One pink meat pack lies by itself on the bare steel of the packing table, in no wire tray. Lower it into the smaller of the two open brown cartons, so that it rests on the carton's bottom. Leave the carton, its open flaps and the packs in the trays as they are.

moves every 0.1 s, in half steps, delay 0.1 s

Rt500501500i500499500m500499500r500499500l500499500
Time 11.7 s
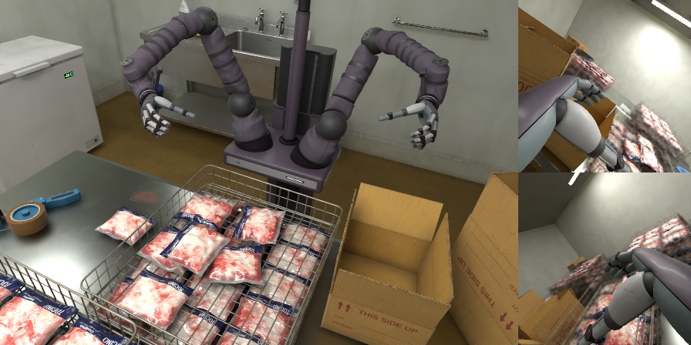C536 R446629482586523455460478411114t515476637i521609641m504609641r487610636l472611618e451587598 L598619467411526462463511592114t515524637i521391641m504391641r487390636l472389618e612597598

R496504498501502502500t500503501i500498500r500497500l500498501 L492504503504502502500
R491510495503504500500t500514504i500491501m500493500r500495500l500496502 L478512507508504504500
R484518489506506501500t500503501i500495500m500495500 L457524513515508506500
R478524484508508504500t500505502i500499500m500499500r500495500 L438534518522512508500
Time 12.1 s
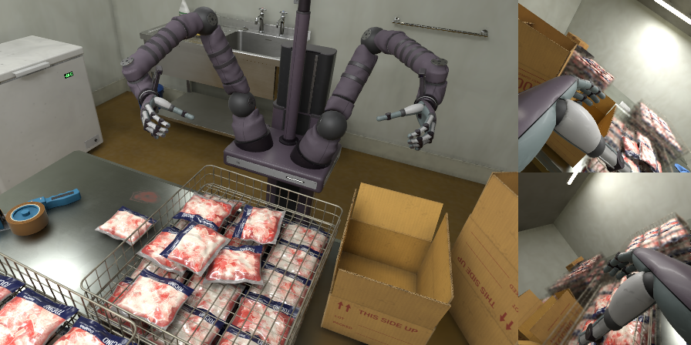C536 R445630482586524454459479411106t515484640i521603641m504605641r487606636l472608620e451588598 L596620468410526464465508593114t515524637i521391641m504391641r487390636l472389618e611597598

R473530478509512505500t500509502i500498500m500499500r500496500l500497501 L424544523527512509500
R468536475511514507500t500504501i500499500r500494500l500496500 L412554528533512510500t500499500i500501500m500501500r500501500l500501500
R466538473512516506500t500509502i500494501m500495500l500495500 L405558531535512509500t500497501i500502500r500503500l500502501
R464540473513516507500t500497498i500496500m500495500r500496500l500496500 L402560533537512509500t500487504i500509501m500507500r500505500l500504502
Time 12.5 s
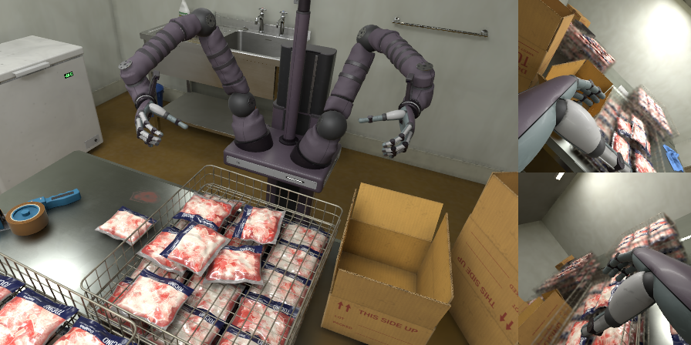C536 R440636478582529450453483413098t515489642i521602641m504603640r488600636l472603621e450588596 L583628473407526475471490595114t515524638i521391641m504391640r487390636l472390619e607595598

R466540473513516507500m500495500r500496500l500496500 L403562532538510506500t500495502i500501500m500501500
R466538473513516507500t500496498i500498499m500495500r500496500l500496500 L403564532539508505500t500493502i500502500m500501500r500505500
R466538473513518507500t500501499i500497499m500495500r500496500l500496500 L403564532540508502500t500501499i500503499m500504500r500504500l500503501
R466538473513518510500t500503500i500496500m500495500r500496500l500496500 L402562530541508504500t500493502i500505501m500504500r500504500l500504500
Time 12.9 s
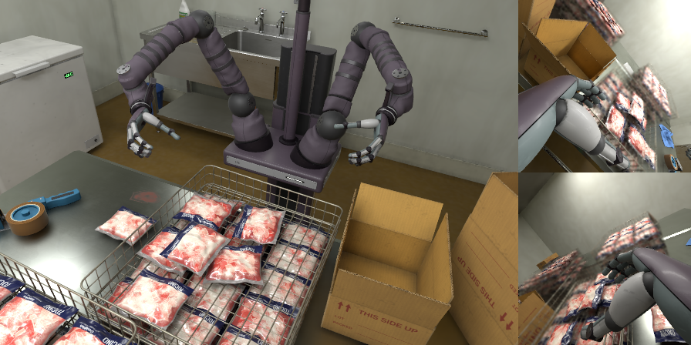C536 R433644472575537445445489417093t515488640i521596641m504596640r488594636l472597621e448589592 L563640480405527487478465591104t515514641i521397641m504395640r488397636l472394621e599592597

R466538473513518510500t500504500i500495500m500495500r500495500l500496500 L404562529541508504500t500500499i500504500m500505500r500504500l500505500
R469538473513516510500t500504500i500495500m500495500r500496500l500496500 L405562528542506502500t500499500i500501500m500501500r500505500l500504500
R469538473513516510500i500495500m500495500r500495500l500496500 L405562528541506501500t500494501i500505500m500502500
R468538472513516510500t500503500i500495500m500495500r500496500l500496500 L405562528541506501500t500498499i500504500m500505500r500504500l500504500
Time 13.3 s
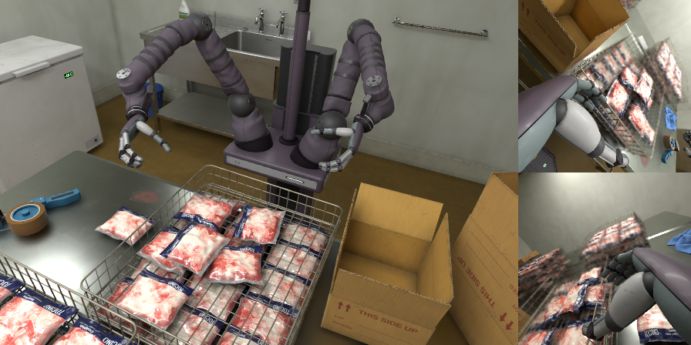C536 R427651468568545442438491422083t515493640i521591641m504590640r488590636l472592621e447590589 L549650484404527497482445582098t515513640i521400641m504399640r488402636l472400621e596590594

R468540472513516510500t500504500i500495500m500495500r500495500l500496500 L405562528541506501500i500504500r500504500l500504500
R469540471513516507500t500505500i500495500m500495500r500496500l500496500 L405564528541506501500t500501498i500503499m500506500r500505500l500504500
R471542472513516507500i500495500m500495500r500495500l500496500 L405564528541506501500t500497499i500504499m500505500r500505500l500504500
R469542473513516507500t500505500i500495500m500495500r500496500l500496500 L406564530542504502500t500495500i500505500m500505500r500505500l500504500
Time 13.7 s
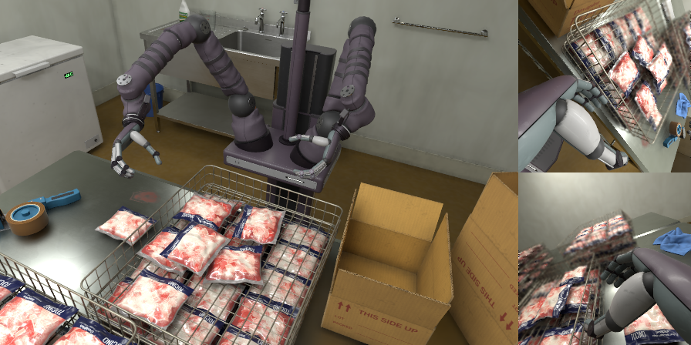C536 R421659462560553440432494427072t515498640i521584641m504584641r488584636l472587621e446591584 L532661490404526507485426566089t515510640i521406640m504405640r488408636l472405621e595586585

R470542475515516509500i500495500m500495500r500495500l500496500 L405564531542504502500t500494500i500506500m500505500r500505500l500504500
R472542474515516509500t500505500i500495500m500495500r500496500l500496500 L406566532542502502500t500494500i500506500m500505500r500504500l500504500
R475542474515516509500i500495500m500495500r500495500l500495500 L406566535541500504500t499495500i500505500m500505500r500504500l500504500
R476542476513516507500t499505500i500495500m500495500r500495500l500495500 L407566537538498503500t499495500i500505500m500505500r500504500l500504500
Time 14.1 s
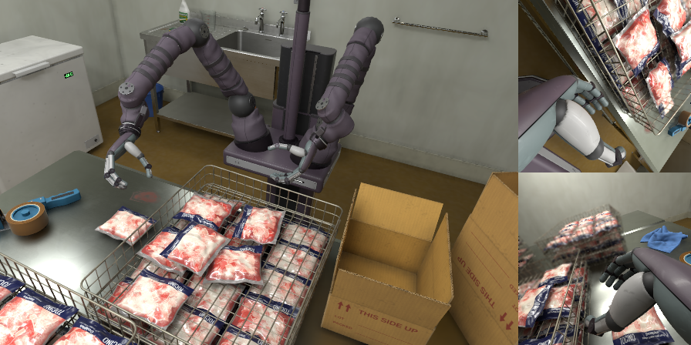C536 R415667457551561439425497434060t516503640i521578641m504577641r488578636l472581621e446593578 L515672495404522515487412545075t516502639i521413640m504412641r488413636l472410621e596582568

R477540477513516507500t499506500i500495500m500495500r500495500l500495500 L408566538536496505500t500496500i500505500m500505500r500505500l500504500
R478538479513516507500t500505500i500495500m500496500r500496500l500495500 L409566540534494504500t500496500i500505500m500505500r500505500l500504500
R480538478515518509500t500508500i500495500m500495500r500496500l500495500 L409568543532492505500t500497500i500505500m500505500r500505500l500504500
R480540478513518510500i500496499m500498499r500494500l500494500 L410568547529490505500t500497500i500505500m500505500r500504500l500504500
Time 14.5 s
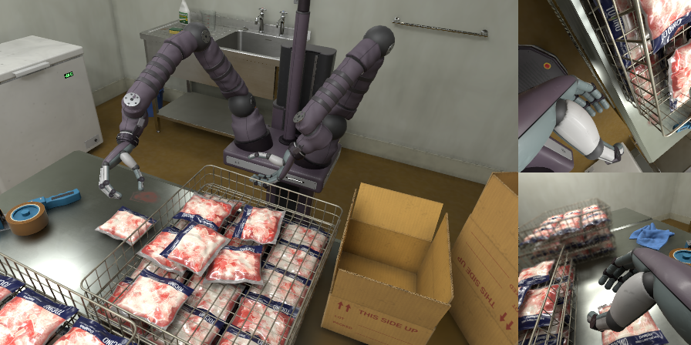C536 R410675453542569440419499442046t515510640i521571641m504571641r488572636l472574621e449595568 L496685503403515517489403522062t515497639i521420640m504419641r488420636l472416621e598585537

R480540478513518510500t500503500i500495500m500495500l500495500 L411568549526486505500i500504500m500505500r500504500l500504500
R480544478513516510500t500502500i500495500m500495500r500496500l500496500 L414568552524482504500t500497500m500504500l500504500
R482544476512516509500t500504500r500496500l500496500 L416568555520478502500t500497500e455602328
R484546477512516509500t500505500i500497500m500497500 L419566555517476502500t500497500i500502500e437622331
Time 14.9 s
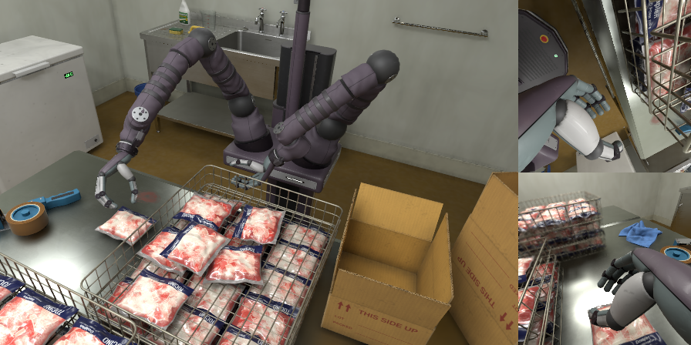C536 R405684449532575442413499450035t515515640i521565640m504565640r488566636l472568621e455597557 L481697511401510509491401506054t515493640i521424640m504424641r488424636l472421621e593598506

R486546478509514508500t500505500i500495500m500495500r500495500l500495500 L421560554511476501500t500491499i500506499m500503499e416630353
R487544480508510507500t500505500 L424554549507476502500t500498500i500501500m500501500e398628379
R488538484505508506500t500505500i500495500m500495500r500495500l500495500 L434546542503478500500t500501500i500498500m500499500e395608414
R492532486t500505500m500496500 L442536533500484500500
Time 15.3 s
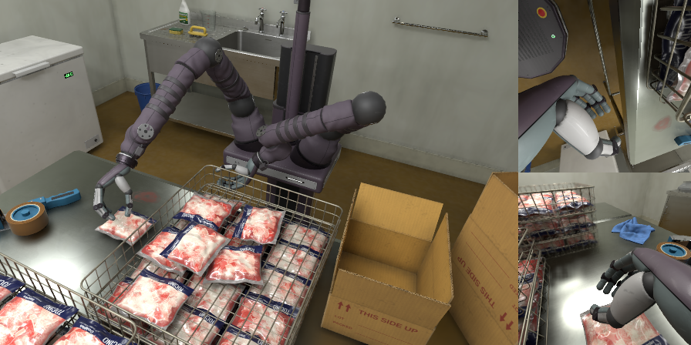C536 R403691445526579444410498456025t515521640i521560640m504560640r488561636l472564621e460600549 L469706518400508498492400500047t515488639i521427640m504426640r488424636l472421621e582615487

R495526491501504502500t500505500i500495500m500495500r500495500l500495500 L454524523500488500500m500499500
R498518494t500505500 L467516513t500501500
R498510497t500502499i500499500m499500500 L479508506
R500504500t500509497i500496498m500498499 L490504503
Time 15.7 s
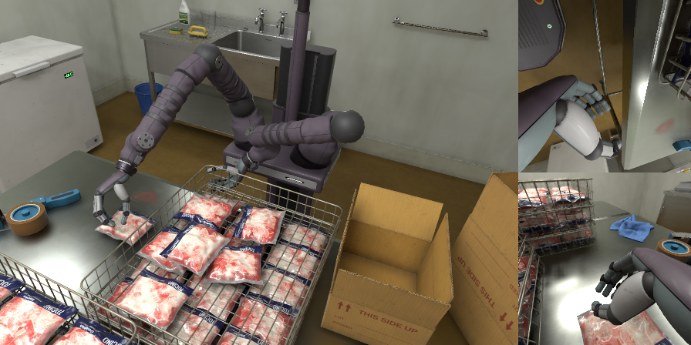C536 R401695443524580444409498458014t515527640i521555641m504555640r488556636l472558621e460604545 L461710521401508491492400499052t515491639i521424640m504424640r488424636l472421621e568627480

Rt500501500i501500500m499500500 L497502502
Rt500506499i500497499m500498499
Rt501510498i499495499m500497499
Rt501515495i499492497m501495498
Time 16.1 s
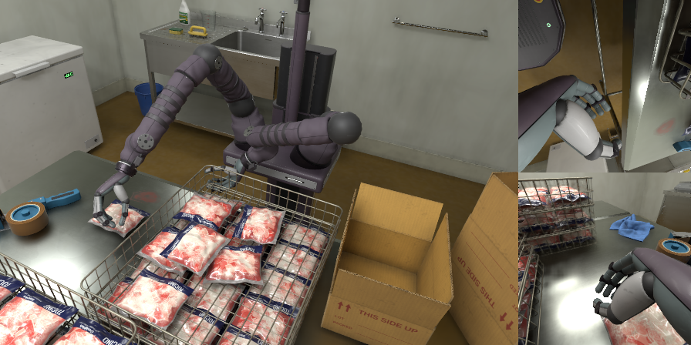C536 R401696443524580444409497458007t515532639i521553640m504554640r488555636l472558621e460604544 L460711521401508491492400499052t515491639i521424640m504424640r488424636l472421621e566628480

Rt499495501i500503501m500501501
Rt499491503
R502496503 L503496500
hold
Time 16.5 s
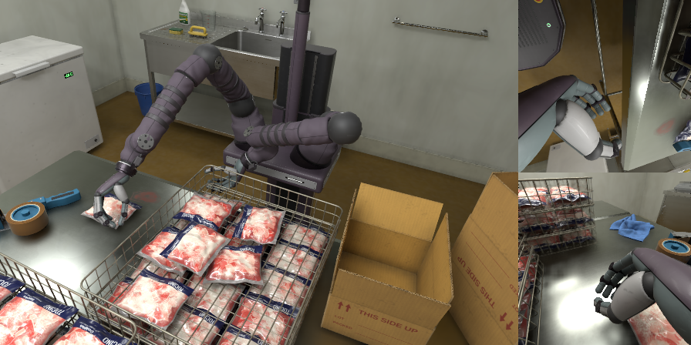C536 R401696443524580444409497458009t515531639i521554640m504554640r488555636l472558621e460604544 L460711521401508491492400499052t515491639i521424640m504424640r488424636l472421621e566628480

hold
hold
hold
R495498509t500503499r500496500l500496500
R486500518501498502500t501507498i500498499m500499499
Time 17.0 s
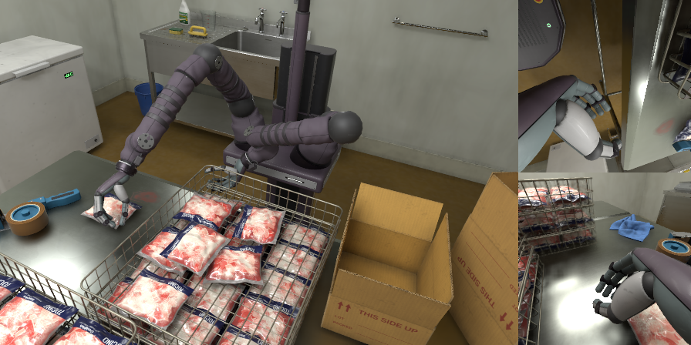C536 R401696443524580444409497458010t515530640i521555640m504554640r488555636l472558621e460604544 L460710521401508491492400499052t515491639i521424640m504424640r488424636l472421621e566628480

R476500528501496502500t500502500i501500500m501500500
R470502533500494500500t501505499i500498499m500499499
R457504546500492500500t501508498i500496499m500498499
R446506557500492500500t501510497i499495498m500497499
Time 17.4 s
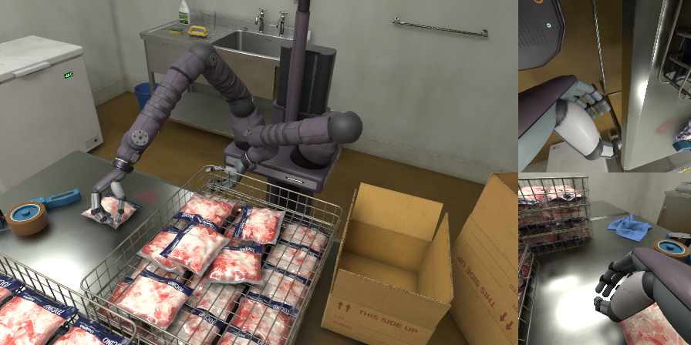C536 R397696448525580445410497456003t515536639i521553639m504554640r488551636l472554621e456603548 L460710521401508491492400499052t515491639i521424640m504424640r488424636l472421621e566628480

R439510565500492500500m500497500
R443516564500492500500t499494502i500503501m500502501
R460524546500492500500t500496502i500501501m500502501
R478528527t500495502i500503501m500501501 L500498503
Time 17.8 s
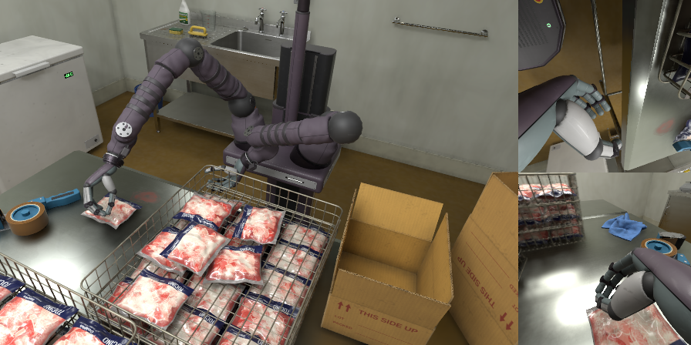C536 R387699458527580447413497451000t515538638i521553639m504552640r488551636l472554621e443604558 L460710521401509491492400499052t515491639i521424640m504424640r488424636l472421621e566628480

R493528511t500502499i500499500m500498500 L491498505
R499524506t500497501i500498501 L479500509
R501518502t500501500i500499500m500501500 L463500514
R502514503t500506499i500498499m500500499r500498500l500497500 L449500519499500498500
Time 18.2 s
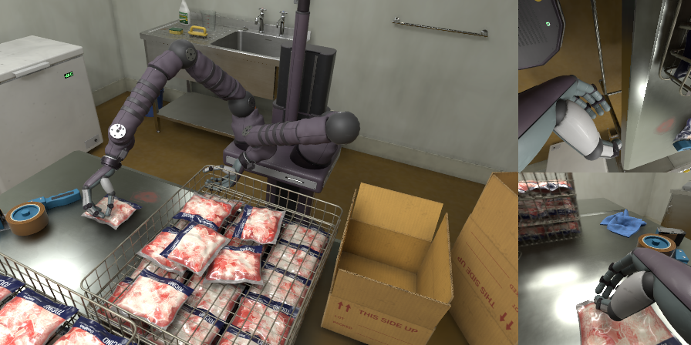C536 R385704461528580447413497450001t515536639i521552641m504551640r488551636l472554621e437606561 L458710522401508491492400499052t515491639i521424640m504424640r488424636l472421621e565628480

R505510509t500498500i500499500m500499500r500501500l500501500 L434498523
R509508518502500499500r499502501l500501500 L424498529
R517506532m500499501l500502500 L415498531
R522504544502500496500l500501500 L415498531
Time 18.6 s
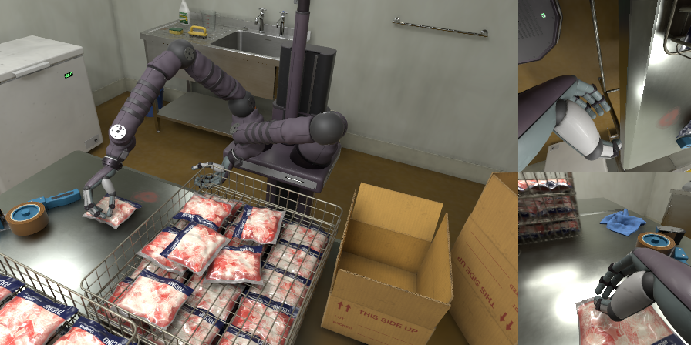C536 R386705462528580447414497450002t515534639i521551640m504551640r488551635l473554621e435607562 L446711526401509491491400499052t515491639i521424640m504424640r488424636l472421621e554630481

R528502559504500495500l500501500 L414498529
R534502570502500493500 L414498529
R540502581504500495500 L420498524
R542504589502500493500 L429500520
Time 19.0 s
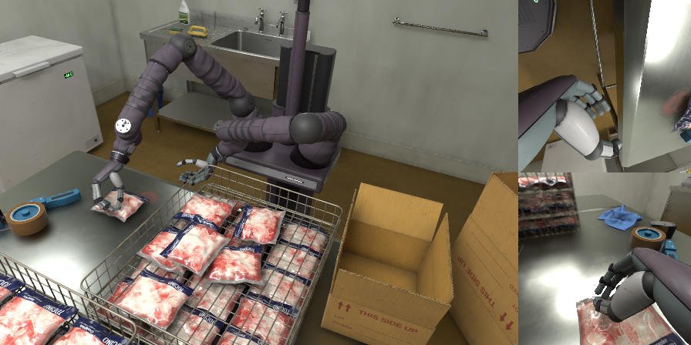C536 R390705472529580448413499450003t515533639i521551641m504551640r487552636l473555620e435603569 L430711531401509491491400499052t515491639i521424640m504424640r488424636l472421621e540633485

R544502592505500494500 L440498511e458520515
R545502594505500494500 L452498504
R546502591505500494500 L466498501
R544502592504500492500 L478498502
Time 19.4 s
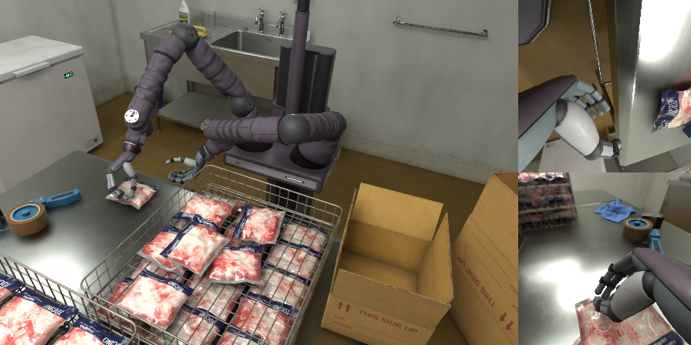C536 R397705487531581450413503450003t515533639i521551641m504551640r487552636l473555620e436598582 L420711533401509491491400499052t515491639i521424640m504424640r488424636l472421621e531636489

R542502594504500492500 L488498501
R544502592l499500501
R543502588502500493500e528480552 L500498500
R540502581502500493500l500499501e533480540
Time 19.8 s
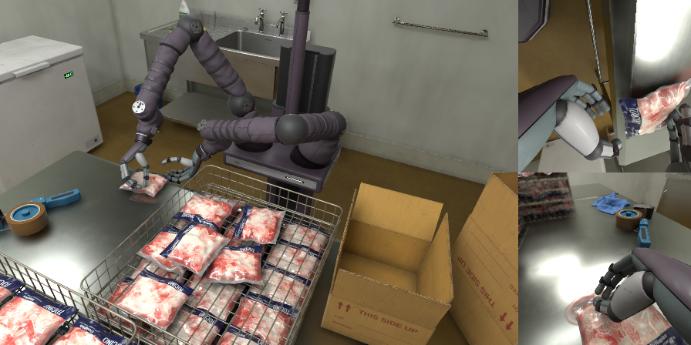C536 R404705502534581452413506450003t515533639i521551641m504551640r487552636l472555621e439594595 L417711533401509491491400499052t515491639i521424640m504424640r488424636l472421621e529637490

R534500570502498493500e532482528
R528502559
R522502548502500496500r501500500
R518502536l500501499
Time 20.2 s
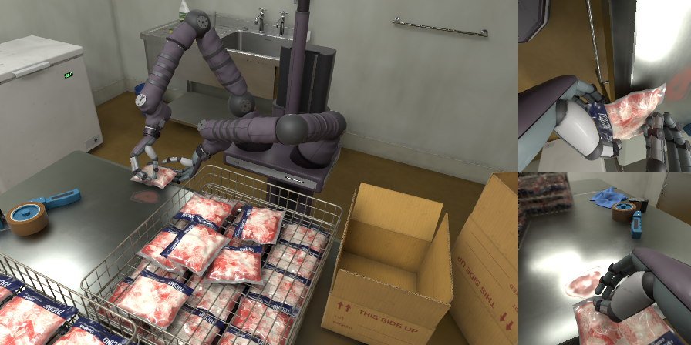C536 R410705515536580453414510450003t515533639i521551641m504551640r487552636l473553621e446590602 L417711533401509491491400499052t515491639i521424640m504424640r488424636l472421621e529637490

R515500526
R512500519
R507500512502500499500r499500500
hold
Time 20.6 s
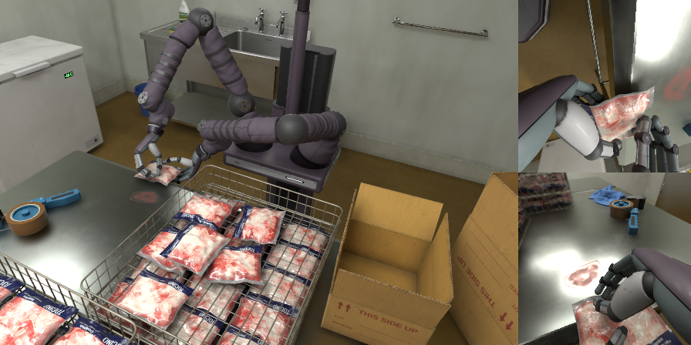C536 R412705518537581453414510450003t515533639i521551641m504551640r488552636l473554620e448589603 L417711533401509491491400499052t515491639i521424640m504424640r488424636l472421621e529637490

hold
hold
hold
hold
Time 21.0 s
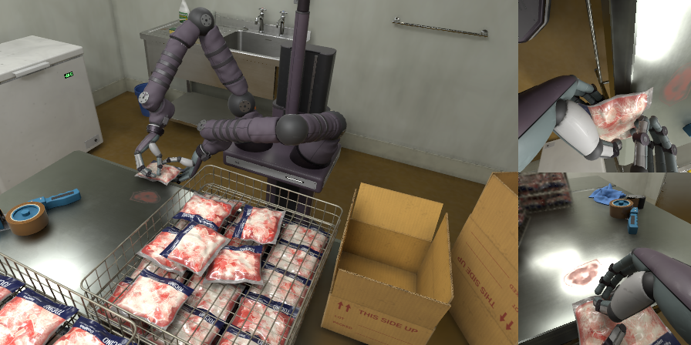C536 R412705518537581454414511450003t515533639i521551641m504551640r488552636l473554620e448589603 L417711533401509491491400499052t515491639i521424640m504424640r488424636l472421621e529637490

R505500504l499501501 L500498503t500496500i500504500m500505500r500505500l500505500
R505500506 L497498502
R505500506 L494498505i500504500m500505500r500505500l500505500
R505500506l500501500 L494498505i500504500m500505500r500505500l500505500
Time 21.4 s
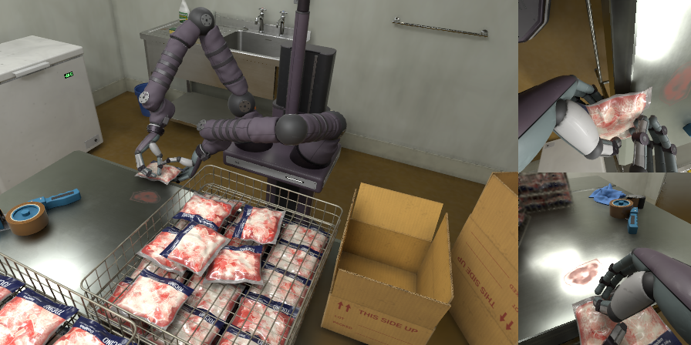C536 R412705519537581454414511450003t515533639i521551641m504551640r488552636l472554621e449589604 L417711533401509491491400499044t515488639i521428640m504429640r488429636l472426621e529637490

L494498505t500499500i500504500m500505500r500505500l500505500
R504500505 Lt500498500i500504500m500505500r500505500l500505500
Rl501500500 Lt500496500i500504500m500505500r500505500l500505500
Lt500496500i500504500m500505500r500505500l500505500
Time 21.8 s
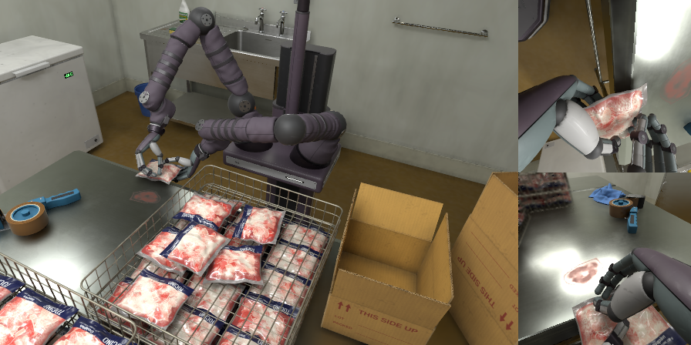C536 R412705519537581454414511450003t515533639i521551641m504551640r487552636l472555621e449589604 L416711534401509491491400499038t515486639i521433640m504434641r488434636l472431621e528637491

Rr500500501 L501498502500498503500t500495500i500504500m500505500r500505500l500506500
R504500502499500498500 Lt500496500i500504500m500505500r500505500l500506500
Lt500496500i500504500m500506499r500505500l500506500
R501498502 L503496500500500500500t500496500i500504500m500506499r500505500l500506500
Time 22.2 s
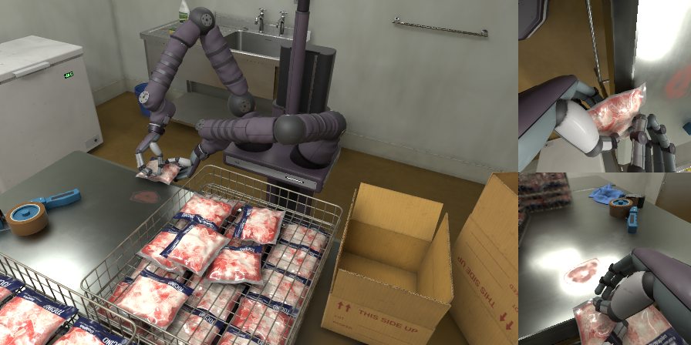C536 R412705520537581454414511450003t515533639i521551641m504551640r488552636l473555621e449589604 L416711534401508490492400499029t515481640i521437640m504439641r488440636l472439621e528638491

R494488502 Lt500495500i500505500m500506500r500505500l500505500
R485478504l499499500 Lt500495500i500505500r500505500
R469462506 Lt499494500i500506500m500506500
R455452510t500497500i500503500m500503500r500503499l500503500 L501496502t499498500i500507500m500506499
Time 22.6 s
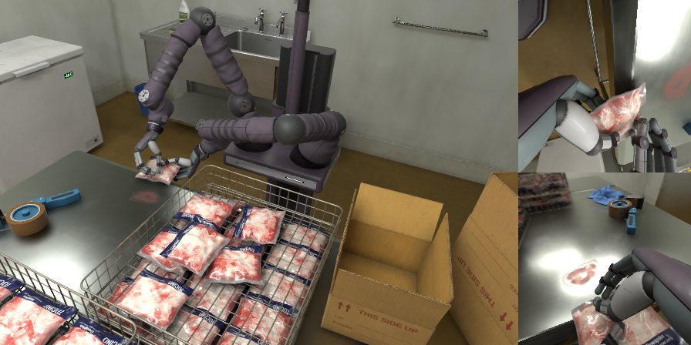C536 R410702520538580453414511450003t515533639i521551641m504551640r487552637l472554621e450588604 L416711534401509490491400499024t516480640i521440642m504443642r487445637l472445621e528637491

R435442515 L502486503499500498500i500508499
R422436520t500494500i500505500m500505500r500505499l500505500 L505472504t500492499i500505498m500504498r500504499l500503500
R414434523m500504500 L511452501498500494500t500486498i500507497m500505498r500504499
R412434528t500494500i500505500m500506500r500505500l500505500 L518436496499498488500t501481496i499509496m500506497
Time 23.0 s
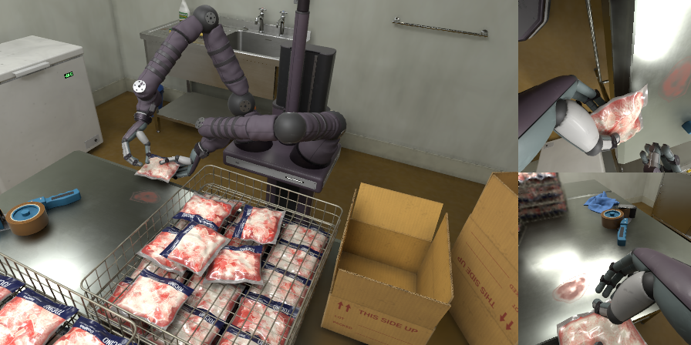C536 R399693522538580453414511450011t515529639i521555640m504555640r487556636l472559621e452587605 L416708534401510490490400500023t516481641i521442642m504445642r487447637l472446621e528636491

R414434529m500504500 L527416492496494482500t500481496
R416432529t500495500i500506500m500505500r500505500l500506500 L536402482494492479500i499510496r500504499l500501500
R427432526r500504500l500504500 L550392474492488473500e551432514
R439434522t500495500i500506500m500505500r500506500l500505500 L560388463489486470500e555438513
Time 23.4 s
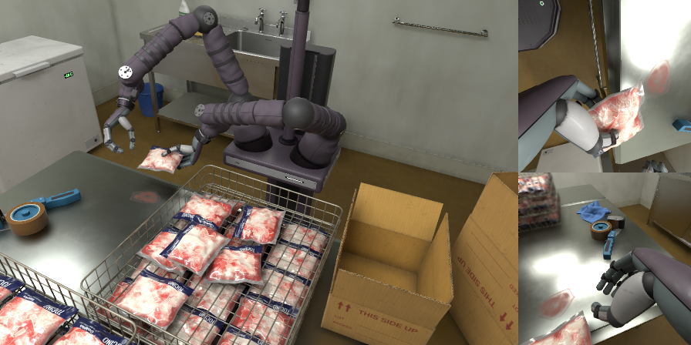C536 R382681528538580454414511450024t515523639i521562640m504562640r487562636l472565621e451588606 L422693531403522486478403502017t516475640i521442641m504445641r487448637l472448621e536622494

R454442516t500496500m500504500 L566388458490482467500r501503499
R464452513t500494500i500505500m500505500r500505500l500505500 L570392453490480467500m500506498
R475464510m500504500 L575396450490478467500
R483474508 L577400445491474469500
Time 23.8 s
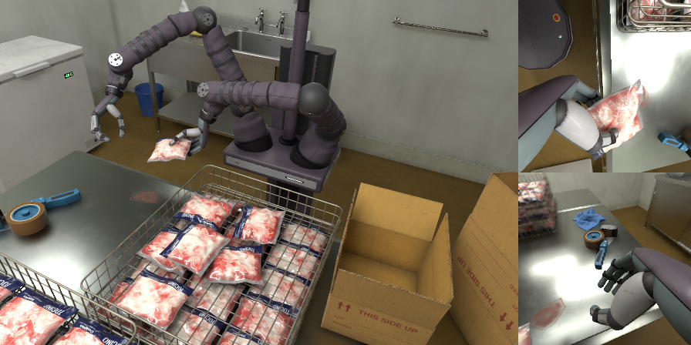C536 R375673530538580454414512450035t515517639i521567640m504567640r487568636l472570621e451588606 L432677523410537475461408505015t516474639i521443641m504446641r487449637l472449621e543615496

R491484505 L580404443491472469500t500487497l500501500
L579408441492470471500
L580412440492468473500r500503499e533466523
L582416439493464475500
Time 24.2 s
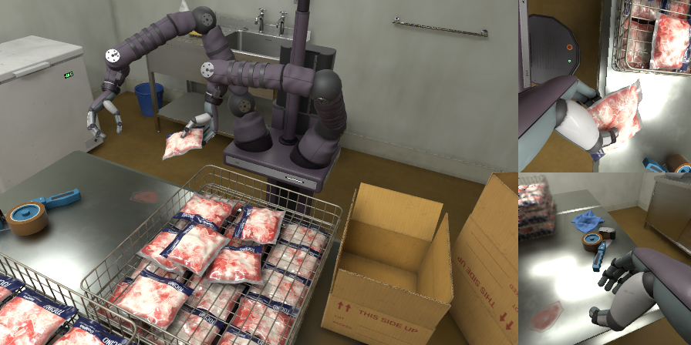C536 R373670531538580454414511450038t515516639i521568640m504569640r487569636l472571621e450588606 L447660511425552458443418501014t517473639i521442641m504446641r487449637l472449621e553604501

L584420435494462476500
L584424432497460480500
L586428428496458482500
L588432427499458486500
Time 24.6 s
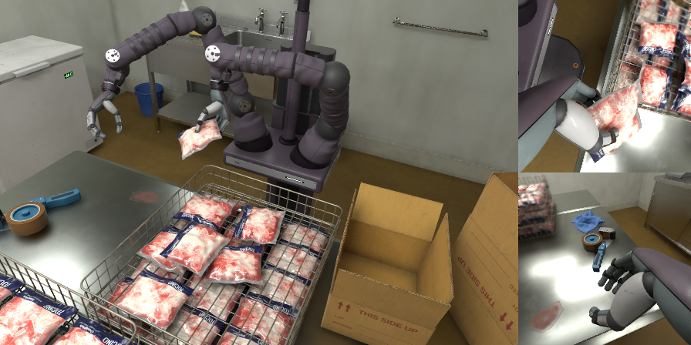C536 R373670531537580453414511450038t515516639i521568640m504569640r487569636l472571621e450588606 L460649501441558444435425490014t517473639i521442641m504447641r487450637l472449621e557601504

L589438423500458490500i499510497
L590444420501460494500
L590450417502462499500
L592456416501464502500t499487497m500505498e558490506
